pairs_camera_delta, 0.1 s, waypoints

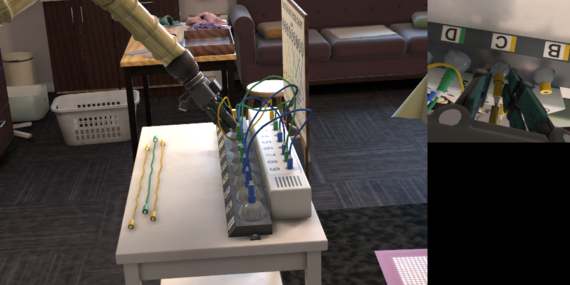R 44 -57 2073, 62 76 19, 14 -34 93, 25. Base. Camera 1515, -6 -94 -33

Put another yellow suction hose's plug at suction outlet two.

position x=-23 y=-26 z=-5 rotation rx=-0.2 ry=+0.0 rz=-0.1 | base forward=+0 left=+0 turn_left=+0.0
